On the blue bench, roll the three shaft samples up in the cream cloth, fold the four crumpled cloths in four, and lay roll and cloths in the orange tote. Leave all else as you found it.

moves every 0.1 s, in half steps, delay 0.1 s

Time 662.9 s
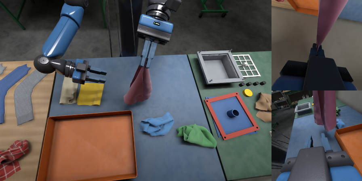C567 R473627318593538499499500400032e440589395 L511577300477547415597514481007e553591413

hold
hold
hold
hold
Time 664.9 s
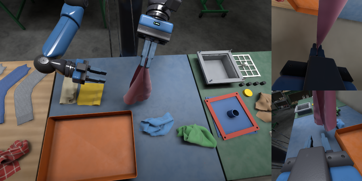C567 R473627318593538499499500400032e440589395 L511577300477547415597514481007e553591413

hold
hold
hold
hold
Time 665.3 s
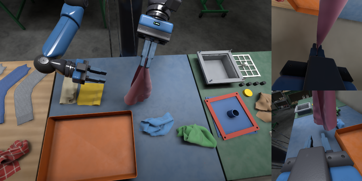C567 R473627318593538499499500400032e440589395 L511577300477547415597514481007e553591413

hold
hold
hold
hold
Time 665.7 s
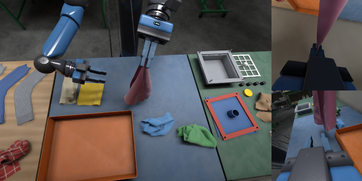C567 R473627318593538499499500400032e440589395 L511577300477547415597514481007e553591413

hold
hold
hold
hold
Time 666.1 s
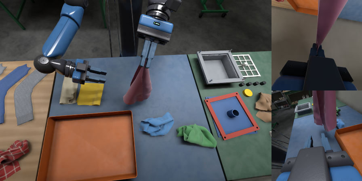C567 R473627318593538499499500400032e440589395 L511577300477547415597514481007e553591413

hold
hold
hold
hold
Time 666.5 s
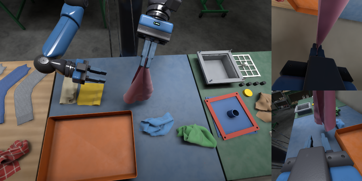C567 R473627318593538499499500400032e440589395 L511577300477547415597514481007e553591413

hold
hold
hold
hold
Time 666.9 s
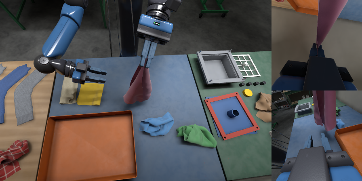C567 R473627318593538499499500400032e440589395 L511577300477547415597514481007e553591413

hold
hold
hold
hold
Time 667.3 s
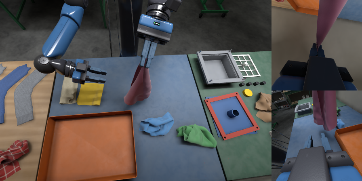C567 R473627318593538499499500400032e440589395 L511577300477547415597514481007e553591413

hold
hold
hold
hold
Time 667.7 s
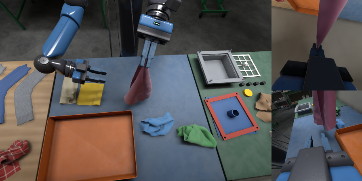C567 R473627318593538499499500400032e440589395 L511577300477547415597514481007e553591413

hold
hold
hold
R504500500500498500500 L499498503
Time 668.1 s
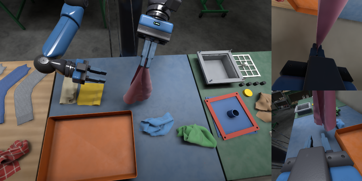C567 R473627318593538499499500400032e440589395 L511577300477547415597514481007e553591413

R509500501500494500500 L500498504
R511500500500492500500 L500498506500502500500
R514502499501490502500 L501498508
R516502498499488503500 L501498508500502500500
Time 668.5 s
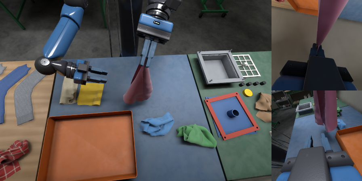C567 R475627318593538502502500400032e440588393 L511577301477547415597514481007e553591413

R521502498499486503500 L500496511500502500500
R523504499499484503497 L499496513500504500500
R523504499499484503500 L500496515
R523504499501484502500 L501496514500502500500
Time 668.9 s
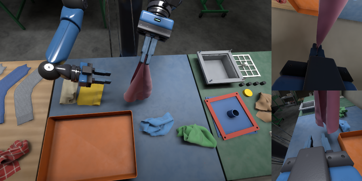C567 R479628318591540511513499401032e440587388 L511576303475547415597514479007e554591415

R525502499499484503500 L501498513500504500500
R525502499499484503500 L501498513
R523504497499484503500 L501496513500502500500
R523504497499484503500 L499496513500504500500
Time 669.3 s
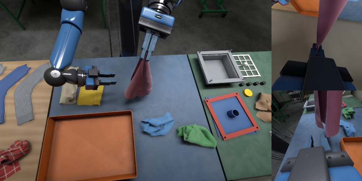C567 R485629318588541522525499403029e442585381 L511576306473547416596514477007e555591417

R523504499501484502500 L499496513
R523502497501484502497 L501496513500502500500
R521502498499486503500 L501498513500502500500
R517502500499488503500 L500498511500502500500
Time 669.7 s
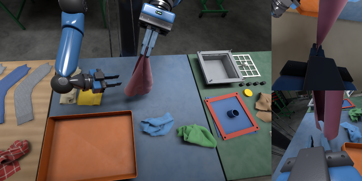C567 R490630317584542533537500407029e444582374 L511575309471547416596514475007e556591419

R513502501499490503500 L499498509500502500500
R511502500501492502500 L499498507500502500500
R508500499500494500500 L500498504
R506500498 L501498504
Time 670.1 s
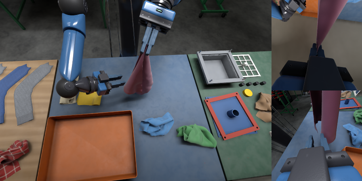C567 R493630317581544540544500410026e445580370 L511575311470547417595514473007e557591421

R502500499500498500500 L501498502
hold
hold
hold
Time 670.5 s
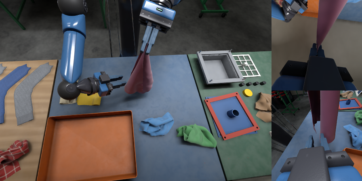C567 R494630317580544541546500411026e446579368 L512574312470547417595514473007e557591421

hold
hold
hold
hold
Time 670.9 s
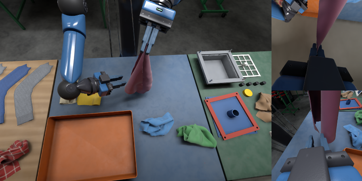C567 R494630317580544541546500411026e446579368 L512574311470547417595514473007e557591421

hold
hold
hold
hold
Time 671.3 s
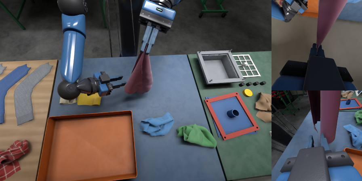C567 R494630317580544541546500411026e446579368 L512574311470547417595514473007e557591421

hold
hold
hold
hold
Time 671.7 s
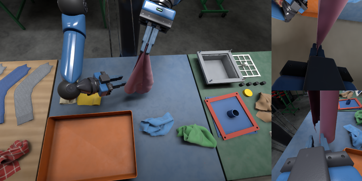C567 R494630317580544541546500411026e446579368 L512574311470547417595514473007e557591421

hold
hold
hold
hold
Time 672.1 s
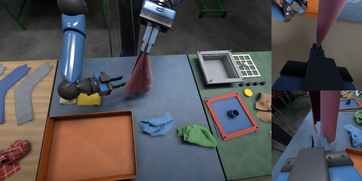C567 R494630317580544541546500411026e446579368 L512574311470547417595514473007e557591421

hold
hold
hold
hold
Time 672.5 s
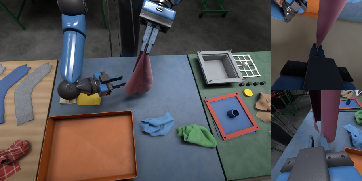C567 R494630317580544541546500411026e446579368 L512574311470547417595514473007e557591421

hold
hold
hold
hold
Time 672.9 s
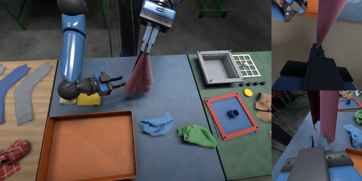C567 R494630317580544541546500411026e446579368 L512574311470547417595514473007e557591421

hold
hold
hold
hold
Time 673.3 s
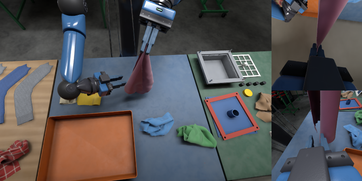C567 R494630317580544541546500411026e446579368 L512574311470547417595514473007e557591421

hold
hold
hold
hold
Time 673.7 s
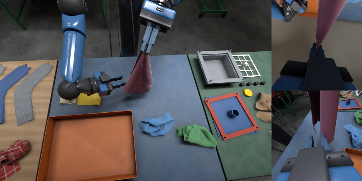C567 R494630317580544541546500411026e446579368 L512574311470547417595514473007e557591421

hold
hold
hold
hold
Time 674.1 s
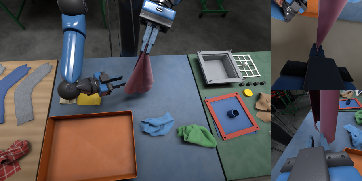C567 R494630317580544541546500411026e446579368 L512574311470547417595514473007e557591421

hold
hold
hold
hold
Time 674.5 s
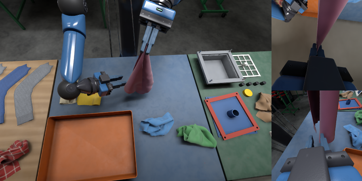C567 R494630317580544541546500411026e446579368 L511574311470547417595514473007e557591421

hold
hold
hold
hold
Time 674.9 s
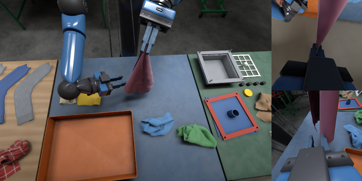C567 R494630317580544541546500411026e446579368 L512574311470547417595514473007e557591421

hold
hold
hold
hold
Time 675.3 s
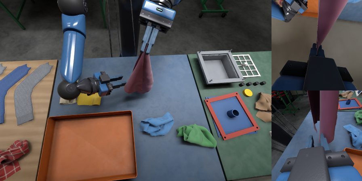C567 R494630317580544541546500411026e446579368 L512574311470547417595514473007e557591421

hold
R501500502500502500500
R501500504500504500503
R504500505500508500500
